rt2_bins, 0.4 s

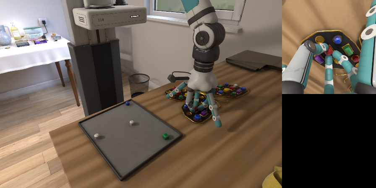R 640 69 23, 0 0 -100, -2 100 0, 16, tips 0 -16 147, 107 -35 135, 9 13 147, -10 13 147, -110 -36 132. Camera 931 -385 385, -70 50 -52, 59 81 -2

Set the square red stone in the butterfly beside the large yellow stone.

0 128 128 128 128 128 128 226 128 125 128 126 129 130 129 130 129 127 130 129 128 128 128
